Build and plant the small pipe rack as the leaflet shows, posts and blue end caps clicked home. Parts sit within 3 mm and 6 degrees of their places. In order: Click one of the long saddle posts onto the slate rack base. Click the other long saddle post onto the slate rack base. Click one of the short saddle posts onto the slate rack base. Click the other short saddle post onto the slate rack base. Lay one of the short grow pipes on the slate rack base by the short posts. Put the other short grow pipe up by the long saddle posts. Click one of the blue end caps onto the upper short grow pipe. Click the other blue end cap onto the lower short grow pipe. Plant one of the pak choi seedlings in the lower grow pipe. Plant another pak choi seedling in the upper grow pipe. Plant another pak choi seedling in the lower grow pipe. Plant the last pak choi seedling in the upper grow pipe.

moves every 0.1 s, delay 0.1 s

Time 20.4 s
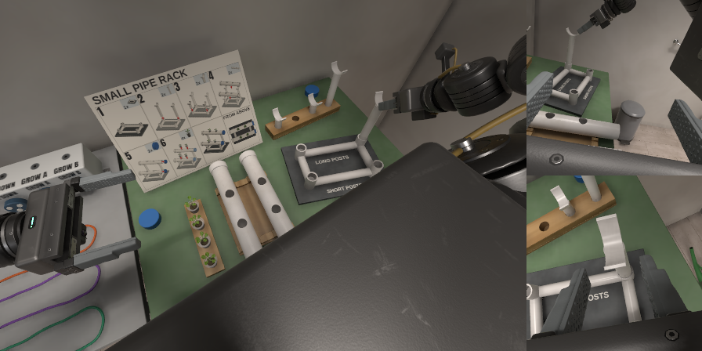C559 R585609372486575564598500521048e635510306 L454583288593507535536496407110e373610212 E467559

hold
hold
B500500497
B500500487
B500500473
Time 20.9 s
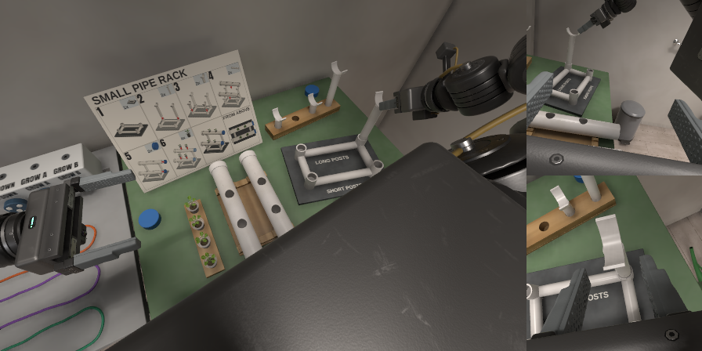C559 R585609372486575564598500522048e635510305 L454583288593507535536496407110e373610211 E467559

R502501499 B500500458
B500500445
R502500499 L502500500 B500500434
B500500427
R501499500 B500500423
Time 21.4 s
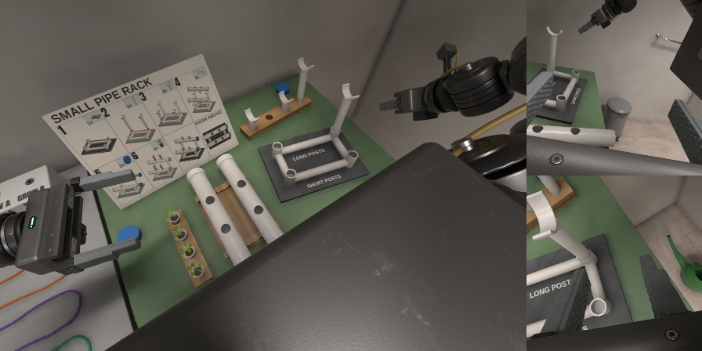C559 R586609371486575564598500521048e635510305 L454583288593507535536496407110e373610211 E467559

B500500421
B500500422
R500500499 B500500425
B500500433
B500500443
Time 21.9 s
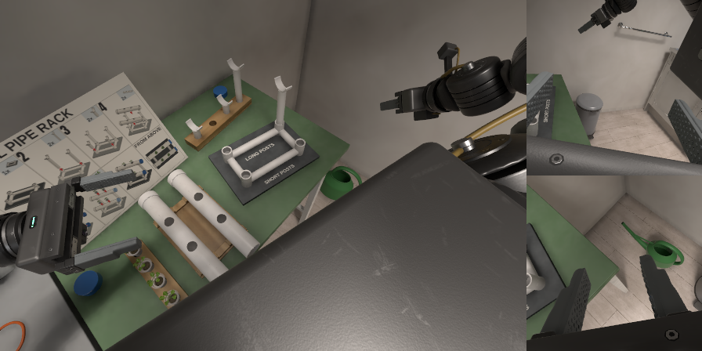C559 R586609371486575564598500522048e635510304 L454583288593507535536496407110e373610211 E467559

R498500500 B500500454
B500500467
B500500482
R499499501
R498499501 L498500499 B500500499
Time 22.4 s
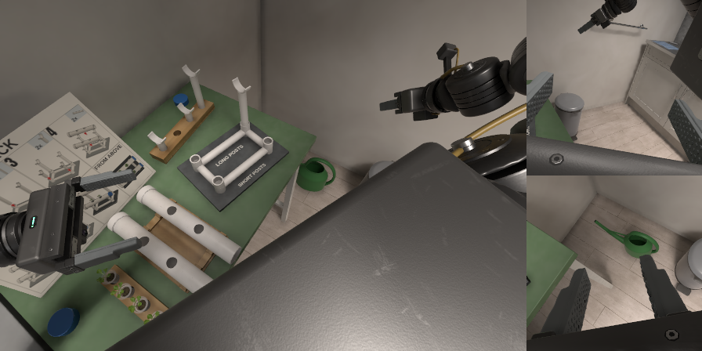C559 R586609371485575564598500522048e635510305 L454583288593507535536496407110e373610212 E467559

B500500498
B500500495
B500500493
B500500492
B500500491
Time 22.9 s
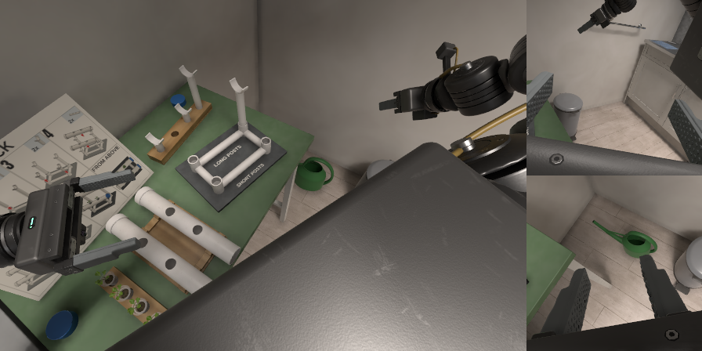C559 R585609372486575564598500522048e635510305 L454583288593507535536496407110e373610211 E467559

L500500500 B500500489
B500500488
B500500487
B500500486
B500500484
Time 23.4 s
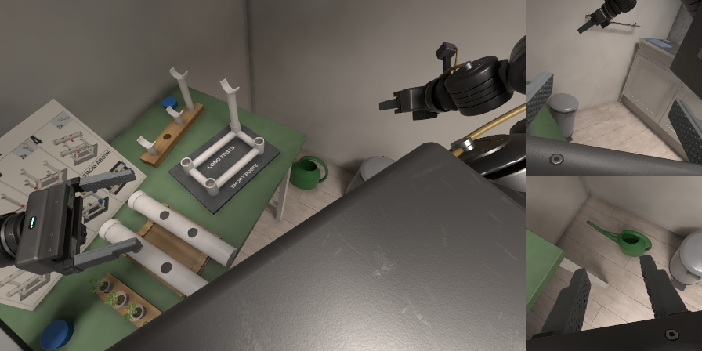C559 R585609372486575564598500522048e635510305 L454583288593507535536496407110e373610211 E467559

B500500484
B500500483
B500500483
B500500481
B500500481
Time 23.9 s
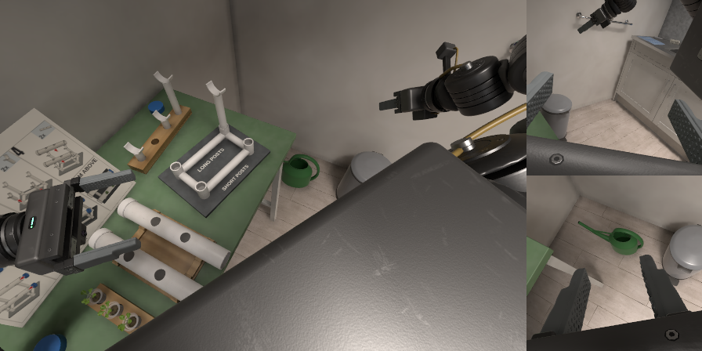C559 R585609372486575564598500522048e635510305 L454583288593507535536496407110e373610211 E467559

B500500481
B500500482
B500500482
B500500481
B500500481
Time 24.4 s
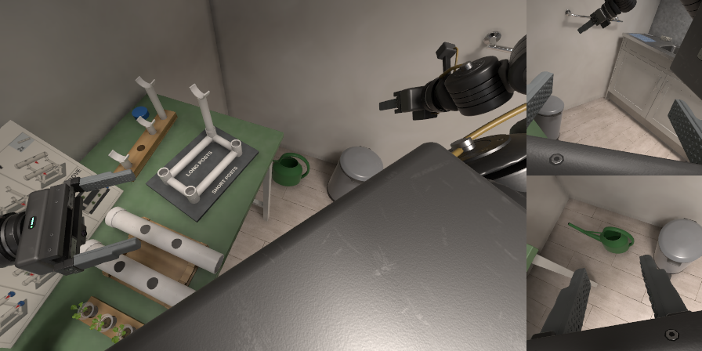C559 R585609372486575564598500522048e635510305 L454583288593507535536496407110e373610211 E467559

B500500482
B500500483
B500500484
B500500485
B500500486
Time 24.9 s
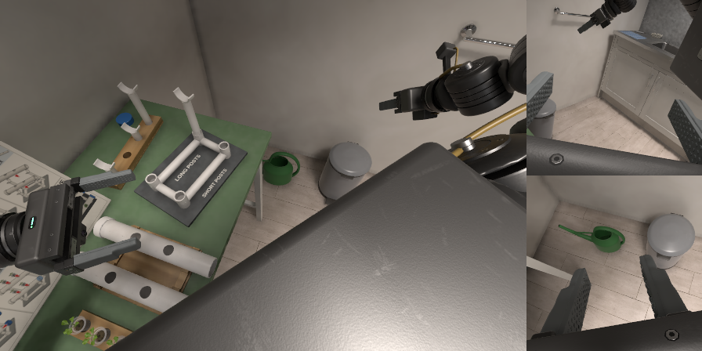C559 R585609372486575564598500522048e635510305 L454583288593507535536496407110e373610211 E467559

B500500487
B500500488
B500500489
B500500491
B500500492
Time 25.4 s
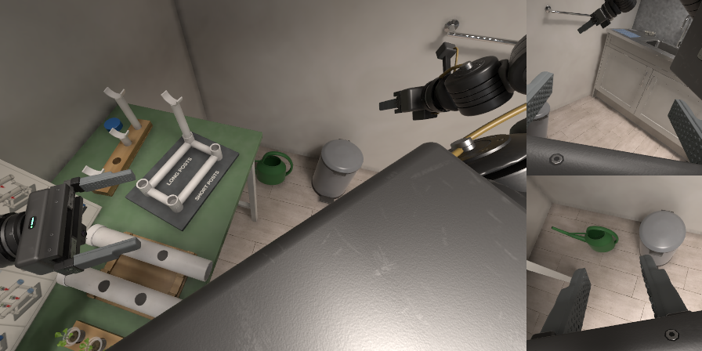C559 R585609372486575564598500522048e635510305 L454583288593507535536496407110e373610211 E467559

B500500494
B500500495
hold
hold
hold
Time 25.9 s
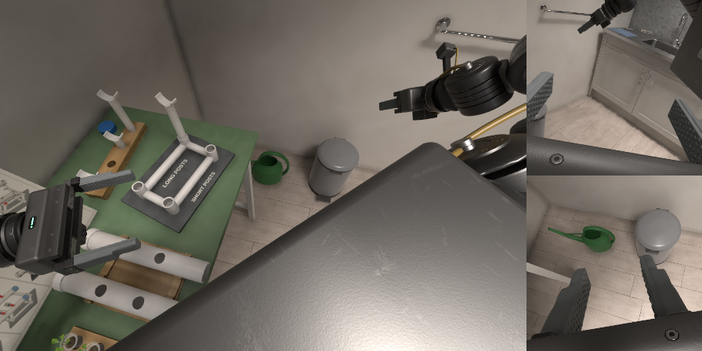C559 R585609372486575564598500522048e635510305 L454583288593507535536496407110e373610211 E467559

hold
hold
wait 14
B492500500
B478500500
B462500500
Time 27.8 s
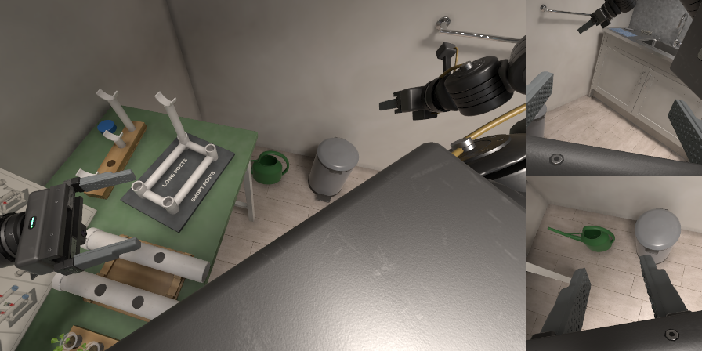C559 R586609371486576564598500521048e635510305 L454583287593507535536495407110e373610211 E467559

B450500500
B443500500
B443500500
B451500500
B463500501
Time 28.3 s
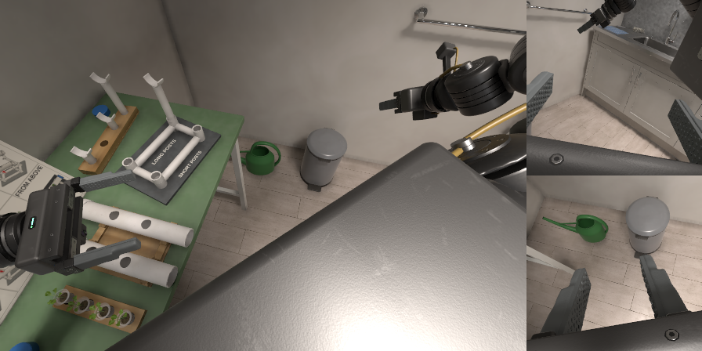C558 R585609372485575564598500522048e632510309 L454583288593507535536496407110e371610215 E467559

B480500501
B494500497
B501500489
B501500478
R501500500 B500500467
